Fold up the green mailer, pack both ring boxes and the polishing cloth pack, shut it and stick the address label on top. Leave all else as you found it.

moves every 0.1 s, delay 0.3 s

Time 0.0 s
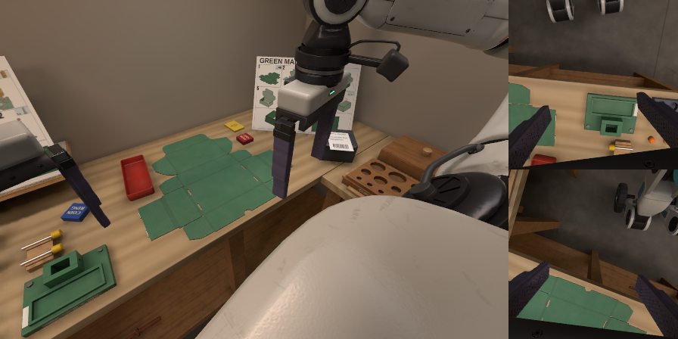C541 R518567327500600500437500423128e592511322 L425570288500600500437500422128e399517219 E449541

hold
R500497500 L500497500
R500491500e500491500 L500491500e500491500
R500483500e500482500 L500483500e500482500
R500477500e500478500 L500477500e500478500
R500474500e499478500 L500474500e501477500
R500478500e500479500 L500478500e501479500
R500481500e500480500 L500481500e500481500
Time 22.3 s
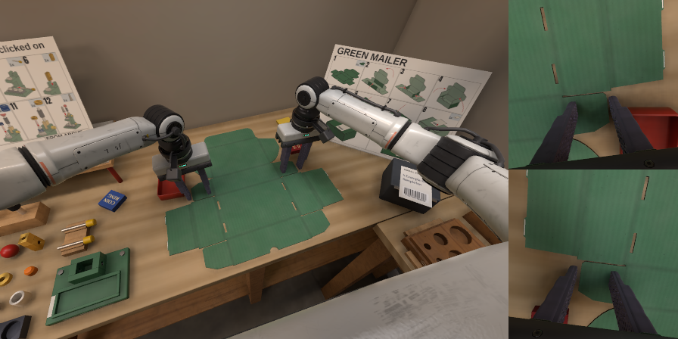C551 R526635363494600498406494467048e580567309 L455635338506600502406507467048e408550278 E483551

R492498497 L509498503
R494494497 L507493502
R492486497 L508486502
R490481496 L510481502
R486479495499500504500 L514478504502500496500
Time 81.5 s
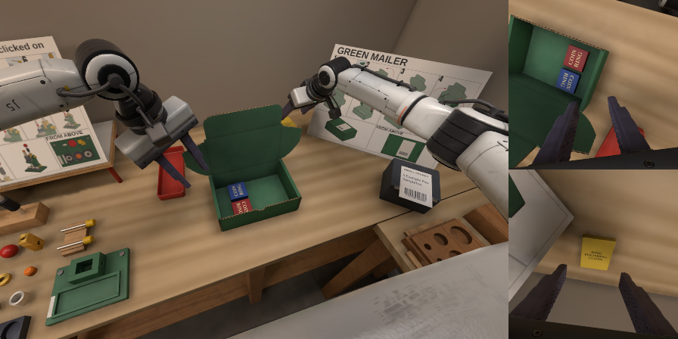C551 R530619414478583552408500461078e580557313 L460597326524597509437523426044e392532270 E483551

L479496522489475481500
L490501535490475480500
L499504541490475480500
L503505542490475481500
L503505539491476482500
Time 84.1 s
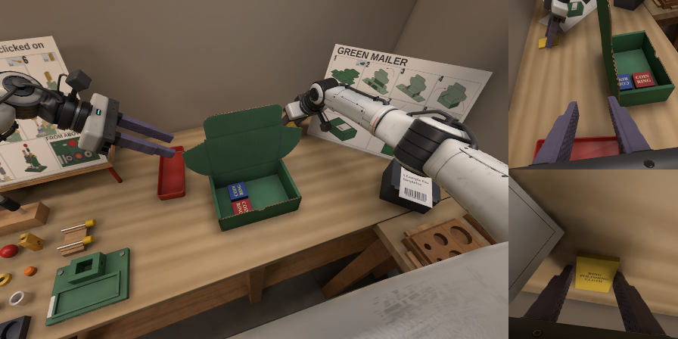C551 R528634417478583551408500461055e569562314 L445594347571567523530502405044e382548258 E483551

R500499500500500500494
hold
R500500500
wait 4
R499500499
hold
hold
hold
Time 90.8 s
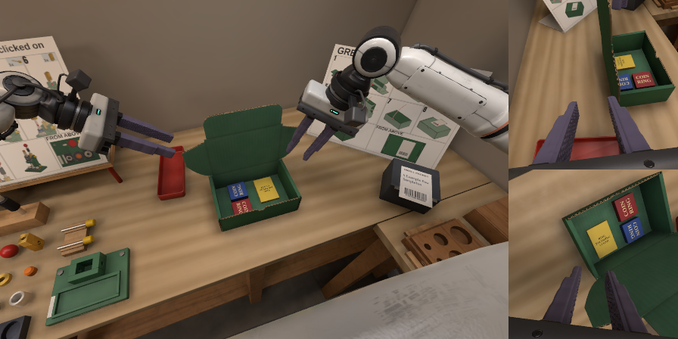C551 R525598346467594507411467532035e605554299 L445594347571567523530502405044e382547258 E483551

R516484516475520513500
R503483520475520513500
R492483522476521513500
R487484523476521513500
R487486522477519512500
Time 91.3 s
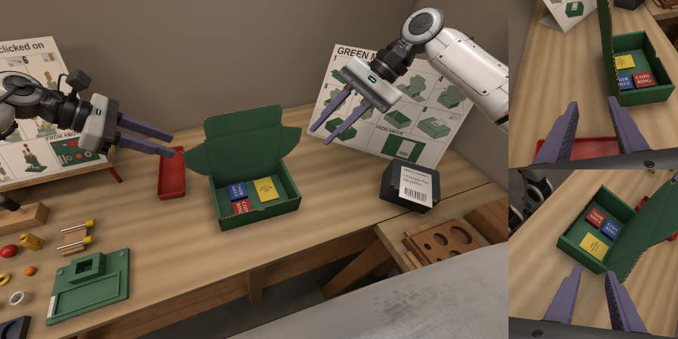C551 R536590351444581483438473573035e607553298 L445594347571567523530502405044e382547258 E483551

R491492514486511507500
hold
hold
hold
hold
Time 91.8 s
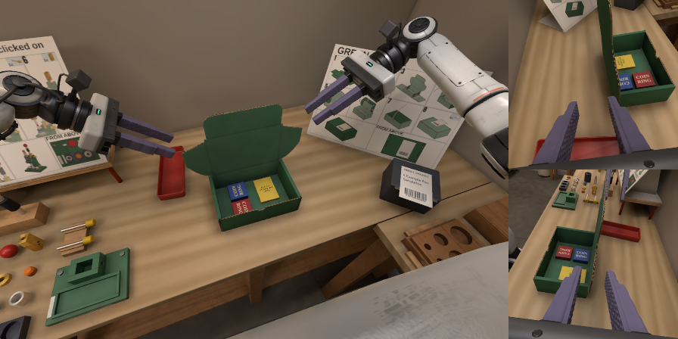C551 R531582362422557476470499595035e597555305 L445594347571567523530502405044e382547258 E483551

hold
R484512495 L505502501
R469523491 L510504502500500499500
R463527489e496514497 L512506503500500498500
R464526489e495513498 L511505504501499498500
R464526489e492514499 L512504503
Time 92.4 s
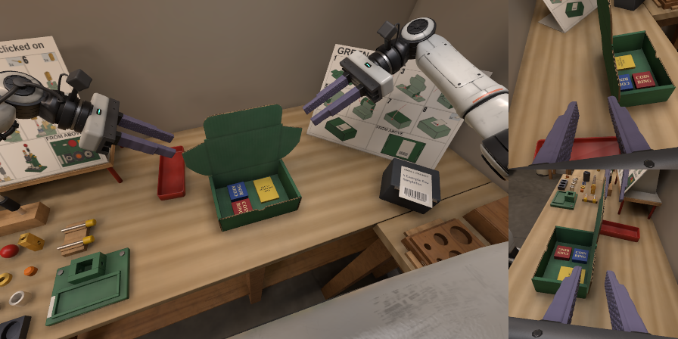C551 R530583362422558477470498595035e597556305 L445594347571567523530502405044e382547258 E483551

R467525490500500500465 L511504502500500499500
R480515494 L506503502500500499500
R494505498
R500500500
hold
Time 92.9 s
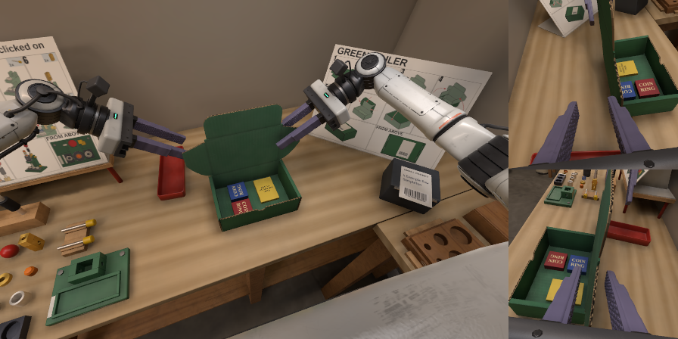C551 R510598356422558476470498595035e593564304 L452597349572565524530502405044e385550260 E483551

hold
L501500499
L504500492
L508501486
L511502483501500498500
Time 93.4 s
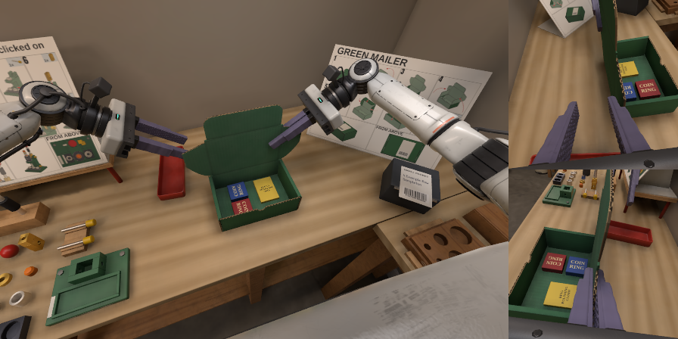C551 R507600355422558476470498595003e592565304 L453597349573564524530501405044e385550260 E483551

L516502483501500497500
L519502485501500496500
L523502489501501494500
L524502494502501492500
L524501499503500491500
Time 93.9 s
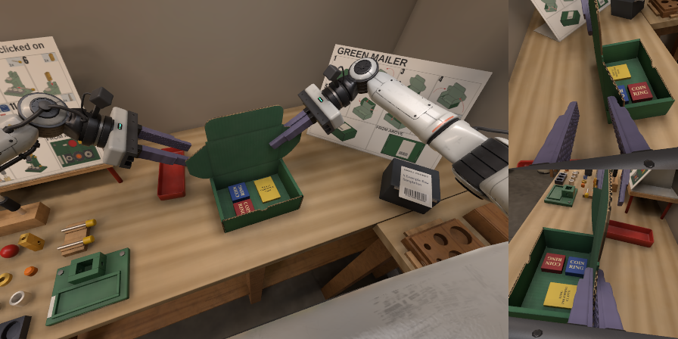C551 R507600355422558475468498595003e592565304 L457598342574563525531502405044e381551255 E483551

L525500504503500491500
L527497508503500492500
L524495515502500494500
L519495517501500496460
L511497512501500498460
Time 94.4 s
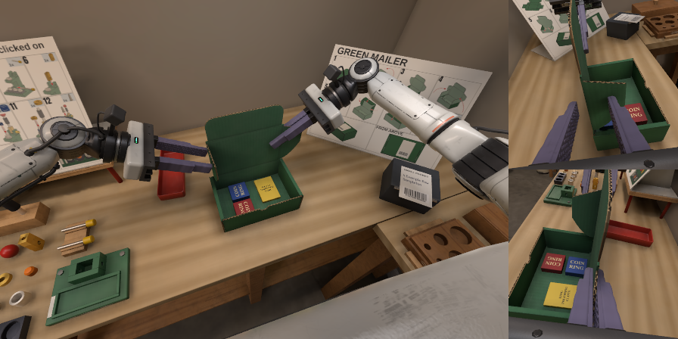C551 R507600355422558476469498595003e592565304 L468598339581552527531501405044e382558254 E483551

L503499505501500499460
hold
L500500500500499500500
L499500500500499500478
hold
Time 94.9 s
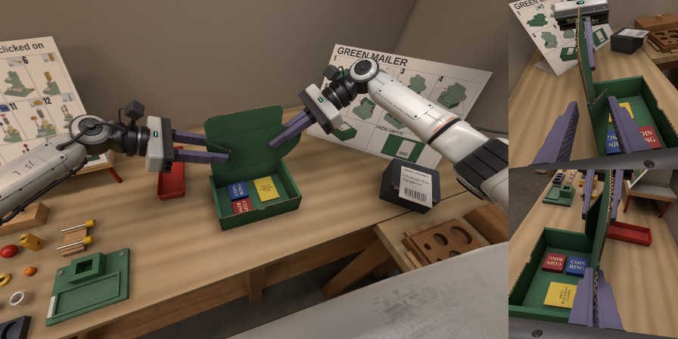C551 R507600355422558476470498595002e592565304 L478597346586544527530502405043e388562259 E483551

hold
R501500500500500500529
hold
hold
hold
hold
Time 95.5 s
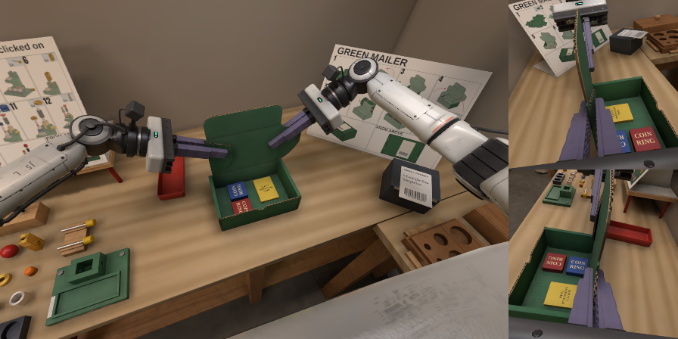C551 R507600355422558476470498595002e592565304 L478597345586544527529502404008e389562259 E483551

R500500500
R503500501
R517497503
R532494505
R539493506 L501500500
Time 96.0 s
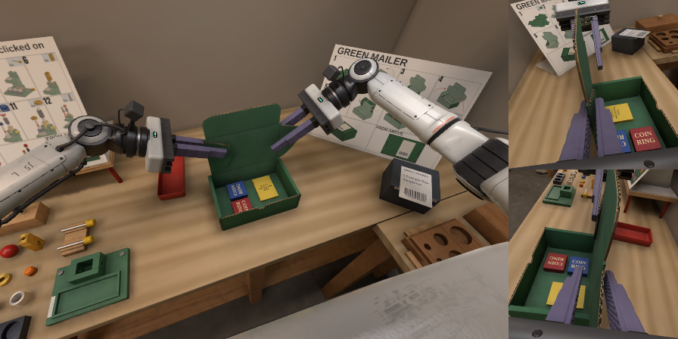C551 R507600355422558476470498595031e592565304 L477597346585544528531502405008e388562259 E483551

R537493504
R524498489
R510504474
R500505471
R493505475499499500500
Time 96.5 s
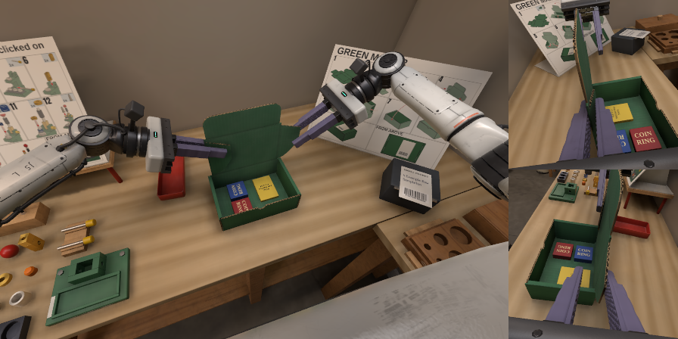C551 R522597357422558476470498595032e597562302 L478597345586544528530502405008e388562259 E483551

R486504479
R482502482
R479500488
R481500492e497501503 L501500499501499501500
R488503491e501499500 L503501494508500503500
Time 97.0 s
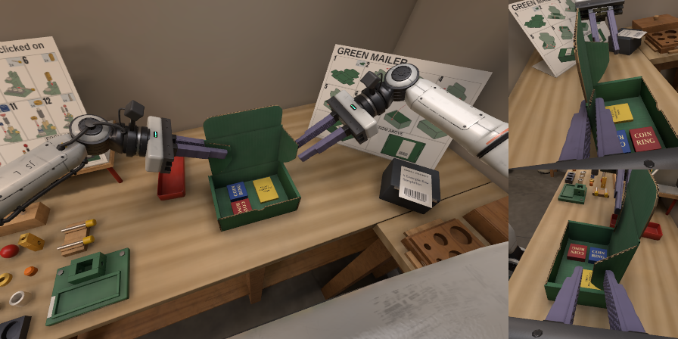C551 R522599345422558477470498595032e607562293 L478597345586544527529501404008e389562259 E483551

R497506488 L504502489516500505500
R502507487 L505504486520500506500
R503508488 L505505485520500507500
R503510489 L505506485520500506500e489502483
R503511489 L506507486520501506500
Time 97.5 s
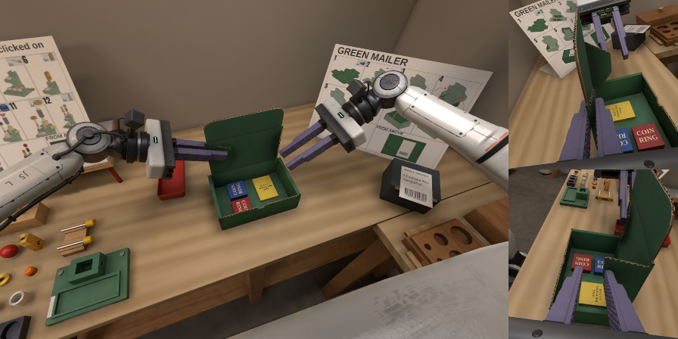C551 R515600340422558476470498595032e608563292 L478597344584544532530511405008e385562255 E483551

R503512490 L506509486519501507500
R503512491 L505510487519501507500
R503513493 L504511488519501506500
R502513494 L504512489518501506500
R501508496 L503508493511501504500
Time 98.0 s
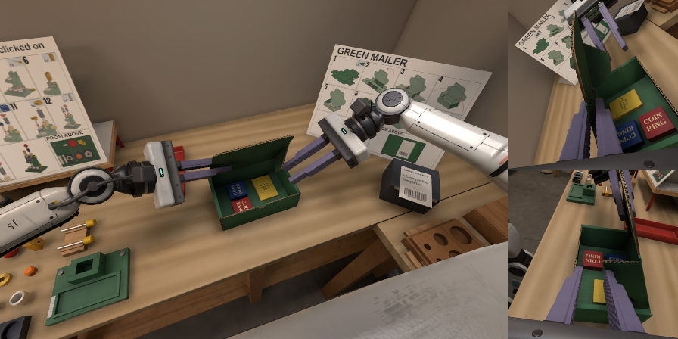C551 R517606333422557476470498595031e612563287 L481600336578537550526553420008e379564246 E483551

L502504497
R500500500
hold
R502498502
R516487507
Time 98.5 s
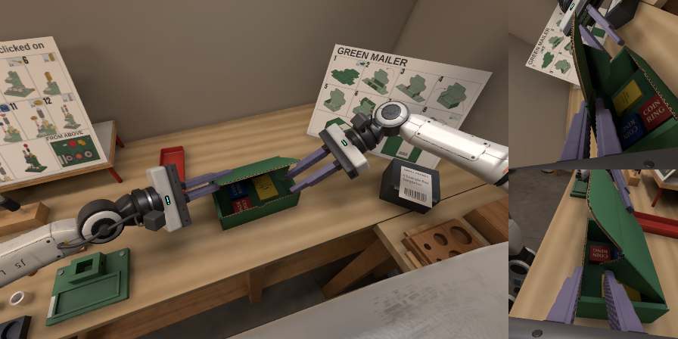C551 R518611330422558476470498595031e613563285 L482603331576529558521574436008e378567241 E483551

R529474513501500500525
R526465516503500498500
R513460516505500495500
R498457516508500491500
R486459513510501489500
R472468505511501488500
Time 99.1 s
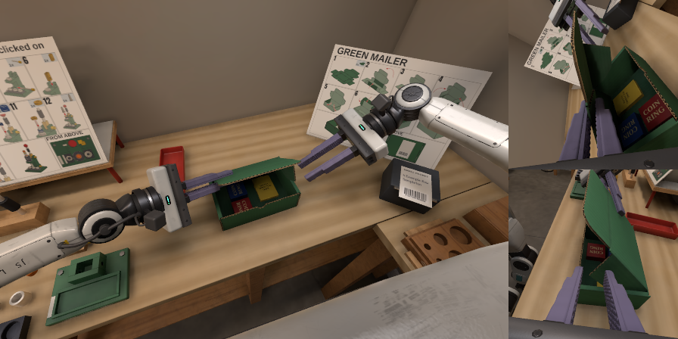C551 R527601335422559477470497595039e616558285 L482604331576530558520574436008e378567241 E483551

R461480495512501488500
R455491488512501489500
R453497484512500489500
R453500482512500489500
R457501482511501490500
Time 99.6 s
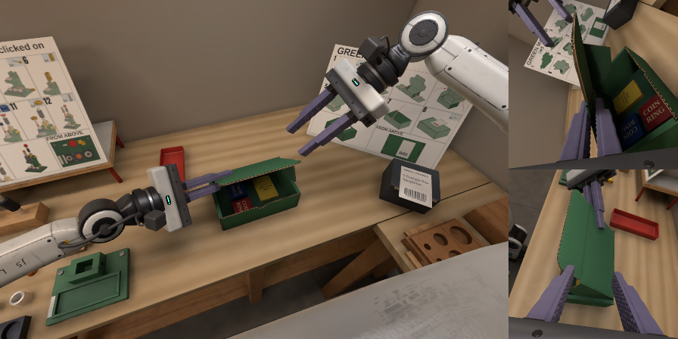C551 R517582339436577491469485594056e610553294 L482604331576530558520574436008e378567241 E483551

R477506481507501494500
R498511480
R507517482
R507522486
R504526491
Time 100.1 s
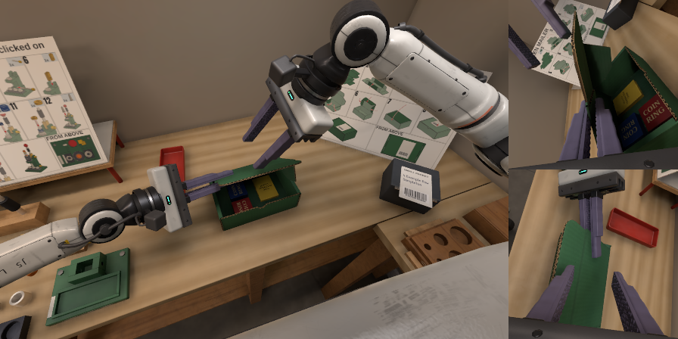C551 R495583329452587509466472590056e595554307 L483604331576529558521574436008e379567241 E483551

R503529496
R501529503e503507495
R498528510
R496524517
R495520518 L499497502501499499500
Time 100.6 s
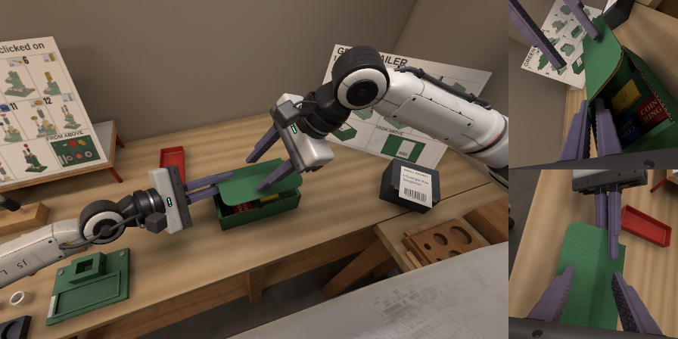C551 R497593323451587510466471590055e600558302 L483605330576531557519574435008e378567241 E483551

R497518512 L502501497506500501500
R500518505 L504506493512500503500e505521485
R502520499 L506510490516500505500e509527480
R503519496 L506511490517501506500e510524481
R504515494 L506511492516501506500
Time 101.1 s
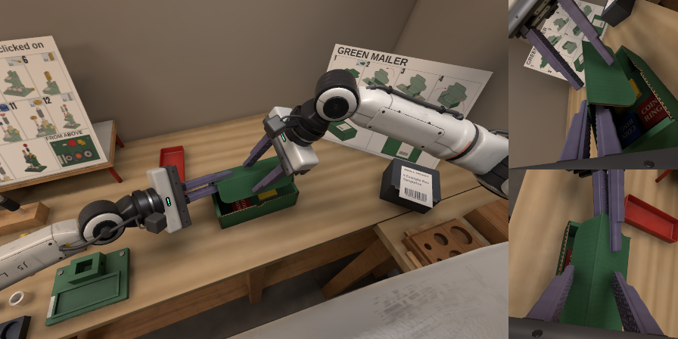C551 R494604330452587508466473590057e597562302 L482605331575529560519577439008e379569240 E483551

R504510494 L504510494513501505500
R503506495 L503506496507501503500
R501503498499500500497
L501501500
hold
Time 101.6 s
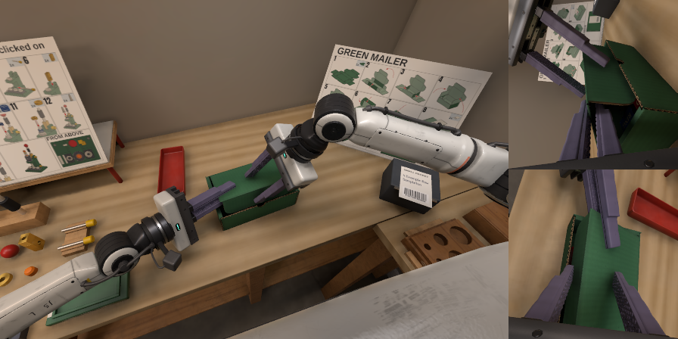C551 R496612327451587509466471590058e599564299 L483611327572518567510593464008e383581231 E483551

hold
hold
hold
hold
L501501500500500500510
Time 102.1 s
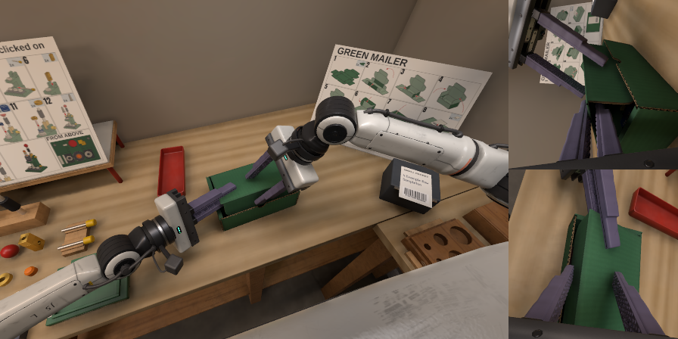C551 R496612327451587509466471590058e600564299 L484611327572517567509594466008e383581231 E483551

hold
hold
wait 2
L500499501
R501500500495500498500 L496498497
R501499500487499495500 L488496490
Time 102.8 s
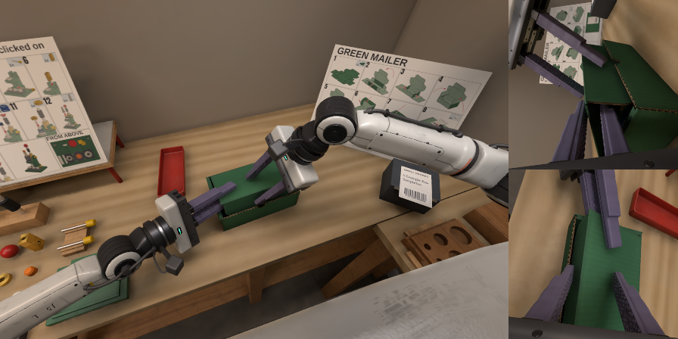C551 R496612327451587509466471590058e600564299 L484612327572517567509594466018e383581230 E483551

R501498501482499492500 L482495485
R500498501481499491500 L481495484
R500498501481499492500 L482495483
R501498501481499492500 L482495483
R501499500485499494500 L486497487
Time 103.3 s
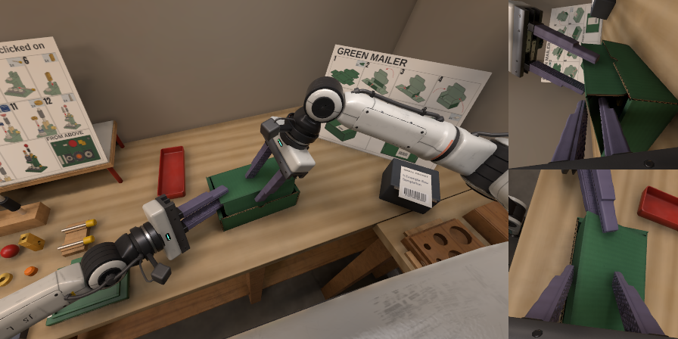C551 R496610327458590492463491593058e594563303 L478610322572517567509594466018e379577228 E483551

R500501500492500497500 L494499494e493485504
hold
hold
hold
R500500500500500500500
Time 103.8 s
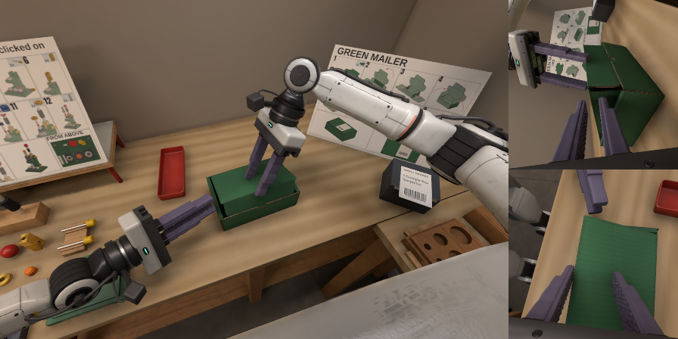C551 R496608328466589470463517591057e582562310 L471608316572517567509594466018e372567224 E483551

hold
hold
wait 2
R501508497499500500500 L511495474503501497512
R502516494498500499500 L523490448505502495500
R502521494 L531489442505503495500
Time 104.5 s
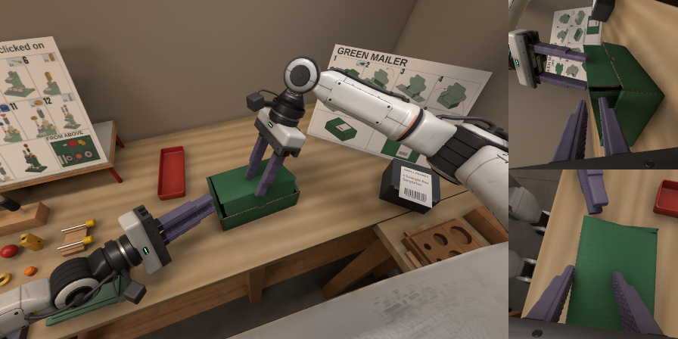C551 R496608327466589470463516591056e582562310 L471608316572517567509594466018e372566224 E483551

R501519497 L537490452504503496500
R501514500 L539494476502502498500e518529486
R500507500 L538498497500502500500e525534497
R500505501 L537498506500502500500e522527514
R500506500 L541498509500502500500e518516540
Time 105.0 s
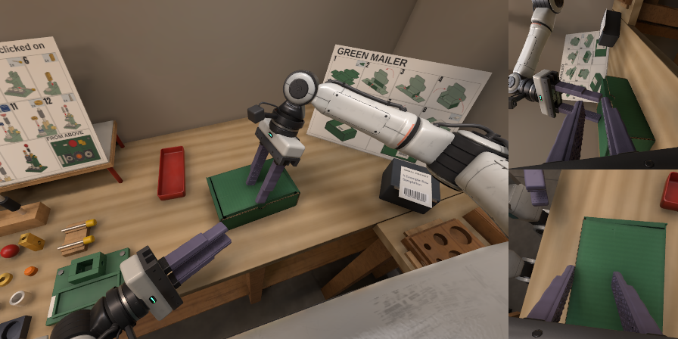C551 R496614326467589470463517591055e583565309 L482605296575509565514595472026e374574211 E483551

L552500514500502501500e523509567
R501499503502495499500 L561502517499503502500e533502583
R502483508508482498500 L564502518499503502500e543493586
R503471518513472498471 L558502524499503503500e547481581
R505475531515468498500 L542503539498503504500e541472566
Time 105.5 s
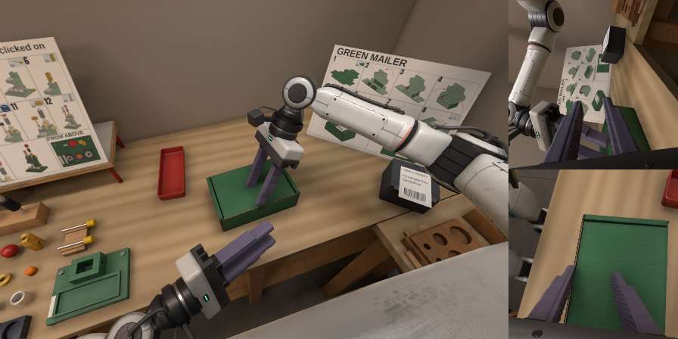C551 R496616326467589470463517591055e583565309 L505603295577507563515595472030e387587226 E483551

R508486541515467498500 L526504555497502504500e531472547
R508491545515467498500 L515504564497502504500
R508491545516468498500 L508504568496503505500
R508491544516468498500 L505504569496503505500
R507493537516467498500 L503503558497502504500
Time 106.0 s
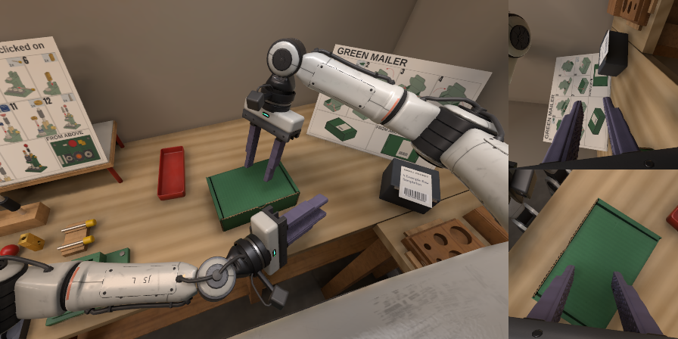C551 R498607336481595477428502569055e573556315 L534604311580511559509595470030e409578264 E483551

R504497521517465498500 L500502531
R501499506518464498500e516495498
R500499500518464498500
R500499499515470498500
R500501499508484499500 L499501501
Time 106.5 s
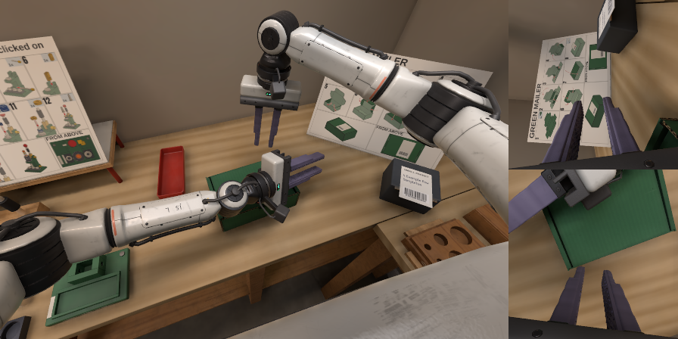C551 R503603358493600498401494512026e569549318 L539606344582520554500594465030e421571273 E483551

hold
hold
hold
B500500493
B500500479
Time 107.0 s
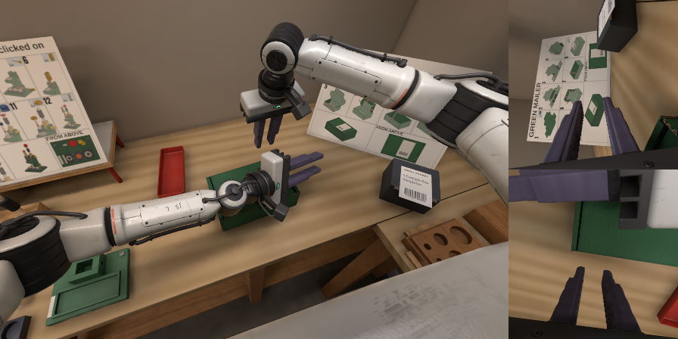C551 R503602359492598519408500462026e576548316 L539606345581520554500594465030e421571273 E483551

L501500500 B500500463
R502500500 L502500500 B500500450
B500500441
R501500500 L501500500 B500500435
B500500434
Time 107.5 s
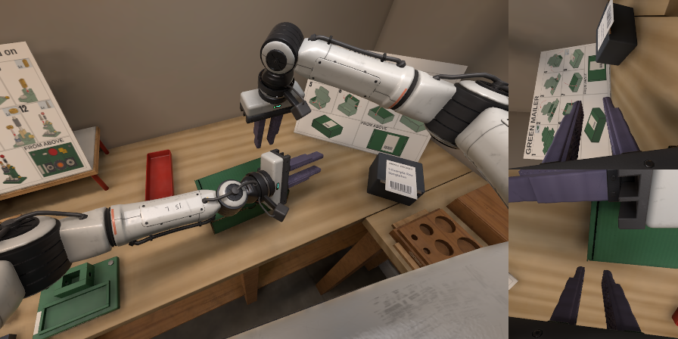C551 R503602359492598519407500462026e574548318 L539606345581520554500594465030e420571272 E483551

B500500438
B500500447
B500500460
R499500500 B500500475
R498500500 L499500500
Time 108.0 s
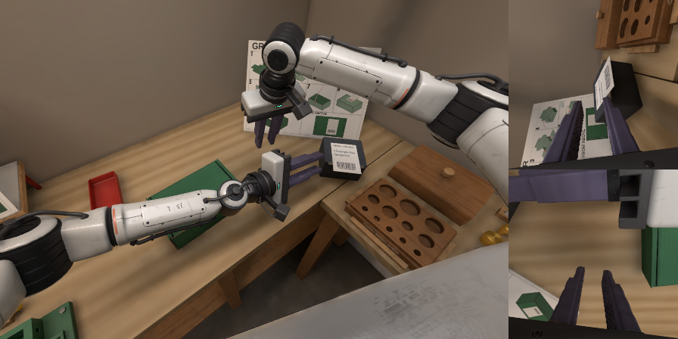C551 R503602359492598519407500462026e574548318 L539606345581521554500594465030e420571272 E483551

R498500500 L498500500
hold
hold
hold
R483500496500497500500 L504508503499500501500
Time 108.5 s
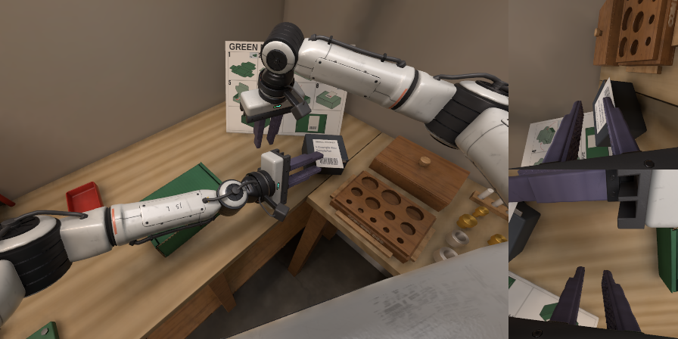C551 R502602359492598519407500462026e576548317 L539606345581521554500594465030e421571273 E483551

R465500493500493500500 L509517507
R459500492500492500500 L510520508499500502500
R460500492500492500500 L510519507498499502500
R460500492500492500500 L512511508499499501500
R460500492501492500500 L514506509
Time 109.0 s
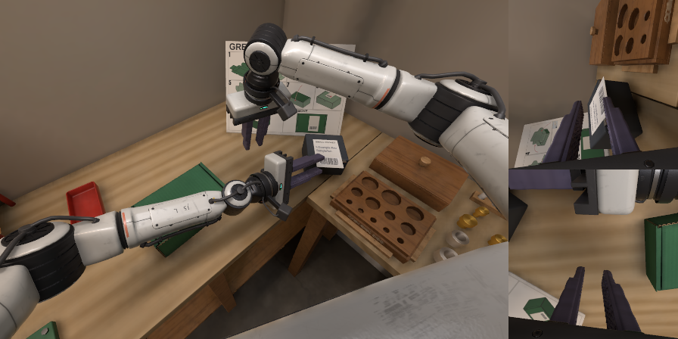C551 R493602357491598518410500456026e570548318 L541611347581522554499593464030e424574272 E483551

R460499492501492501500 L514502510
R460499492500492501500e468495499 L513502509500500500470
R461500492500492500500e467495497 L508501506
R460500492501492500500e466495495 L502500502
R460500492501492501500 L500493501
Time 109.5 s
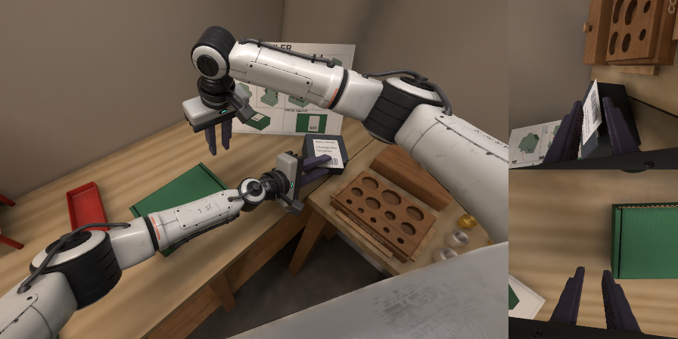C551 R470602352488598517418500443026e551548319 L549615352581524554498593463030e436578271 E483551

R463499493500492501500 L500485500
R478500496 L500477502
R493500498 L501469504
L501468501
L497467497
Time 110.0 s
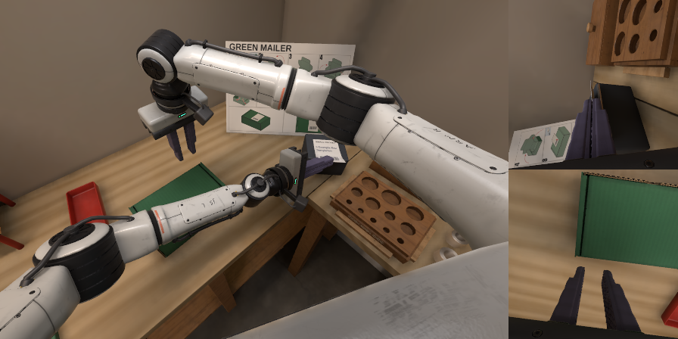C551 R450602348486598514427500431026e532545316 L550611353581524554498593463000e437576273 E483551

R500500500500499500500 L480479489500495500500
L463494479500490500500e467471504
L455500475500488500500e463484497
L455500475500488500500e465492493
L455500475500488500500
